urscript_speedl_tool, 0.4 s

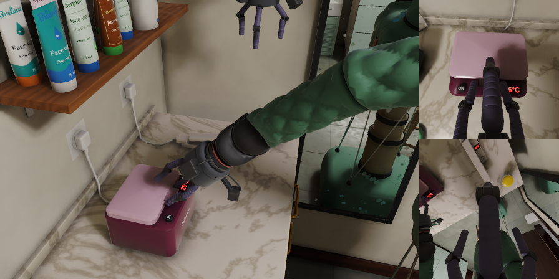R 124 313 885, 0 100 0, 26 0 97, 102. L -88 541 591, -69 70 18, -12 -35 93, 52. Camera 677, 0 57 82, 100 0 0

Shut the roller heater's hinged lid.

speedl(in_tool([0.000, 0.000, 0.000, 0.00, 0.00, 0.00]), a=5) # right
rq_move(0) # right
speedl(in_tool([0.000, 0.000, 0.000, 0.01, -0.01, 0.00]), a=5) # left
rq_move(97) # left
